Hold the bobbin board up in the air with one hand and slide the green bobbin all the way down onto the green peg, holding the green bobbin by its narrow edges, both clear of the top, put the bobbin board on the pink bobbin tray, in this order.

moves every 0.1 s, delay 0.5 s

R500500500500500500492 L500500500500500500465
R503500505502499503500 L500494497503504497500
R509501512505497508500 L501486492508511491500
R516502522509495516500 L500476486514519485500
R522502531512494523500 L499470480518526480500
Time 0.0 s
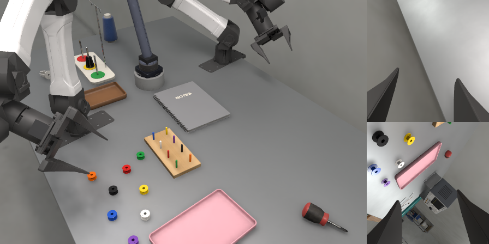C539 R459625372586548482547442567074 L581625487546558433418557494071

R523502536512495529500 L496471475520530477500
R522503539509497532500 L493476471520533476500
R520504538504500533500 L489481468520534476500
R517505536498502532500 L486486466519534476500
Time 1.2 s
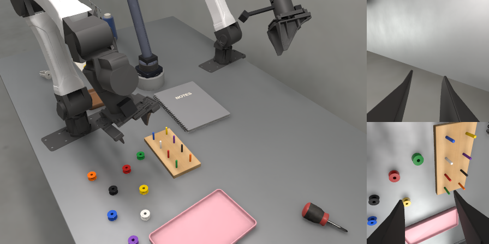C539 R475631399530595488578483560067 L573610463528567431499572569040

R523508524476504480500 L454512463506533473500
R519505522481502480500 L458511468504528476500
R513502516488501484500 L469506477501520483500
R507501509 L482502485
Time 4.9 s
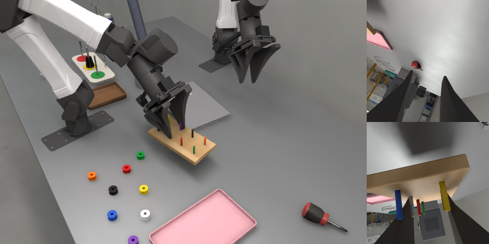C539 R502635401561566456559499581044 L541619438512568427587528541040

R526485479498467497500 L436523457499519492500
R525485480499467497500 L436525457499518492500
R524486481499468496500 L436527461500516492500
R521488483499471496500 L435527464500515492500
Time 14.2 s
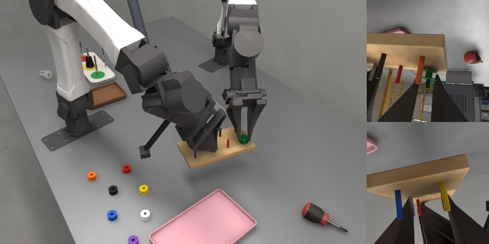C539 R519629387571565527465500594044 L535624387507566425600500509019

hold
L500499501501500500500
L499487502499500500500
L499477505498500500500
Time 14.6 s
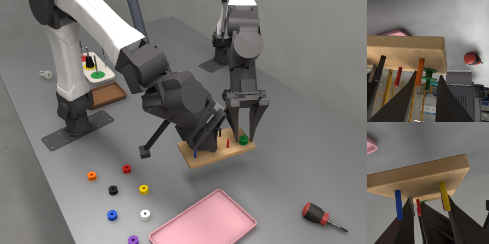C539 R519629387571565527465500594044 L535625387507566425600500509031

L497470508
R503495492500498497500 L499467514497500501500
R501498482500496498500 L504466521494500501500
R498501467500493498500 L508470531492501502500
R497504452499491498500 L510478544491502502500
R496506442499490498500 L513486547491501503500
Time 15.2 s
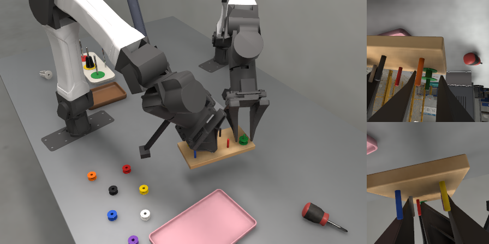C539 R519629387571565527465500594044 L535623388507567426600500509031

R495508438499490498500 L513492544492500502500
R493511438499489499500 L510496533493501502500
R492514440499489499500 L506498519496501501500
R492518446500491500500 L503498509
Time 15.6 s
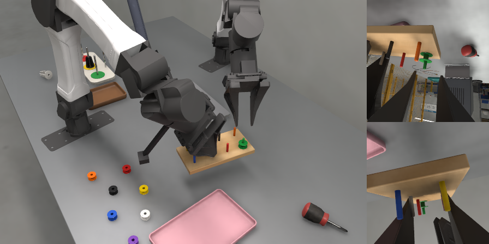C539 R518631380569565530461499592044 L536614395505563422600502508031

R493520454500493500500
R495518467500495500500 L501496502
R497511481
hold
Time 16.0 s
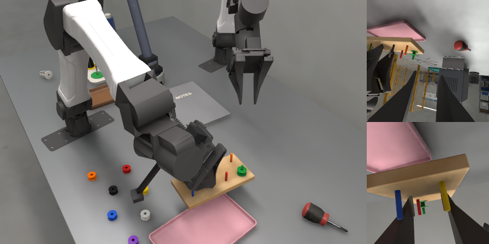C539 R515635360565567537450501587044 L540612408503556417600506507031

hold
hold
R503502501501498499500
R504507504502497500500
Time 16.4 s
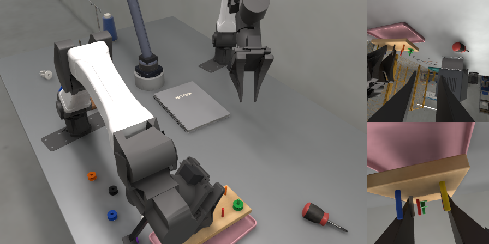C539 R512642345560568541443500582044 L540612409503557418600506507031

R501513507503497502500
R499518509504497502500
R500518507
R501518505
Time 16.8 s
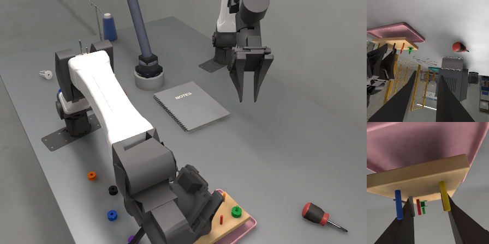C539 R512643345560568543442500581044 L540612409503557418600506507031

R502515504501499500500
R503512503
R502509503
hold
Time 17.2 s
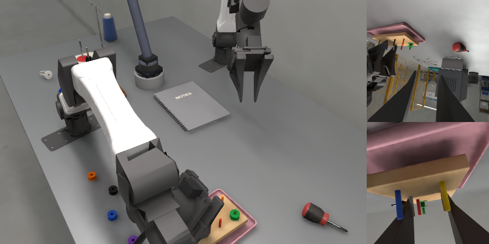C539 R512647346557568546440497580044 L540612409503557418600506507031

hold
R501504501500500500514
R500499499
R499492497500501499500
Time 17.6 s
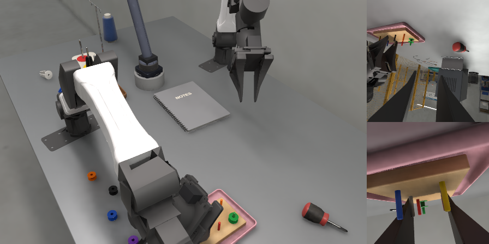C539 R512649346557568546440497580044 L540612409503557418600506507031

R498484495499503498500
R499476493499504498500
R496469492498506497500
R490463492499510497500
R482460493499515496500
R475460496500520496500
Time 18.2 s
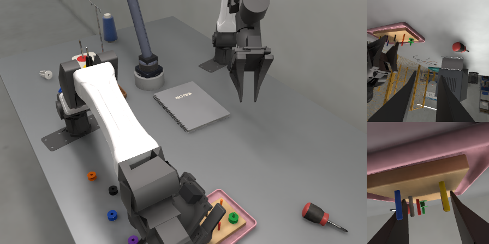C539 R511649346557568546441496580058 L540612409503557418600506507031

R471464497501522496500
R473469498501521497500
R477475499501517497500
R486483500501511497500
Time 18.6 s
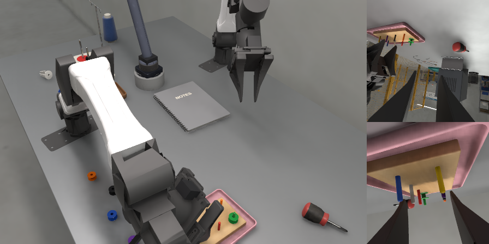C539 R509642344561568541447497585058 L540612409503557418600506507031

hold
hold
hold
hold
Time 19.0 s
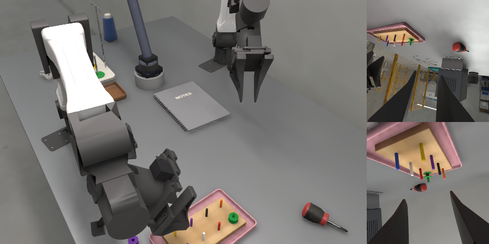C539 R499630342572565523471498596058 L540612409503557418600506507031

hold
hold
hold
hold
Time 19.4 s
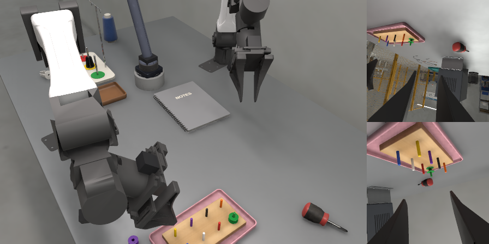C539 R498629342574565521475498597058 L540612409503557418600506507031

hold
hold
hold
hold
